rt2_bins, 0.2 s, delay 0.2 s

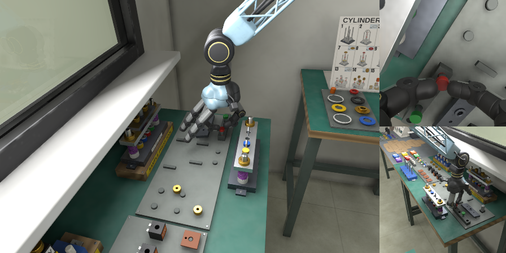R 827 -126 46, -2 -2 -100, 77 63 -2, 11, tips 0 -19 159, 30 124 157, 0 16 161, -30 124 157. Camera 611 511 561, 37 -71 -60, -90 -42 -7

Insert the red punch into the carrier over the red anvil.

0 128 128 133 128 128 128 255 128 130 127 128 125 130 128 126 127 128 125 130
